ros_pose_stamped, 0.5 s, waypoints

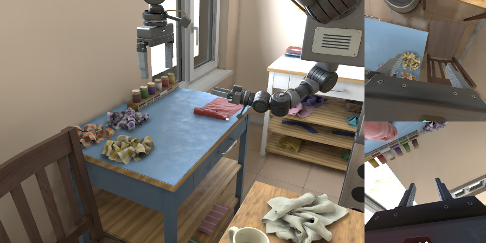R 516 -77 904, 97 20 13, -22 97 13, 50. L 468 427 1137, 0 0 -100, 0 100 0, 110. Base. Camera -41 1144 1385, 46 -78 -43, -86 -51 -1
right_pose: {position: {x: 0.5163, y: -0.0773, z: 0.9041}, orientation: {x: -0.023, y: 0.660, z: 0.127, w: 0.740}}
right_gripper: {position: 0.0498}
left_pose: {position: {x: 0.4680, y: 0.4265, z: 1.1369}, orientation: {x: 0.000, y: -1.000, z: 0.000, w: 0.000}}
left_gripper: {position: 0.1100}
base: {forward: 0.0000, left: 0.0000, turn_left: 0.000}

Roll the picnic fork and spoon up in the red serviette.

right_pose: {position: {x: 0.4530, y: -0.1168, z: 0.8450}, orientation: {x: 0.013, y: 0.706, z: -0.013, w: 0.708}}
left_pose: {position: {x: 0.4682, y: 0.4263, z: 1.1370}, orientation: {x: 0.000, y: -1.000, z: 0.000, w: 0.000}}
